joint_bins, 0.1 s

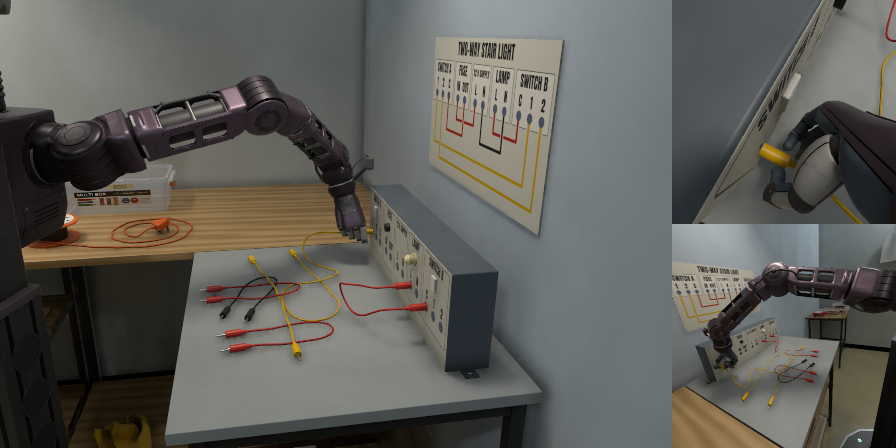R joints -57 124 6 65 -65 52 -16, 453 -593 858, 56 -18 -81, -82 -29 -50, 11, tips 14 23 90, 14 56 92, 5 37 60, -9 34 52, -18 33 47. Torso joints 602. Base. Camera -782 -731 1309, 93 15 -32, 16 -99 0

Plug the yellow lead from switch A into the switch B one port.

131 128 126 131 127 128 129 30 128 128 128 128 128 128 128 128 128 128 128 128 128 128 128 128 128 128 128
